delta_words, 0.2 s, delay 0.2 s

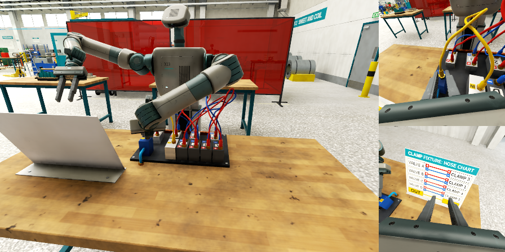R -543 198 853, 6 67 -74, -100 0 -7, 40. L -188 350 821, -22 58 79, 96 0 27, 22. Base. Camera 1327, 0 36 93, 100 0 0

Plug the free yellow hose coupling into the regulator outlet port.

R away 1 L right 9 up 24 near 30 tipaway 0 B500500500
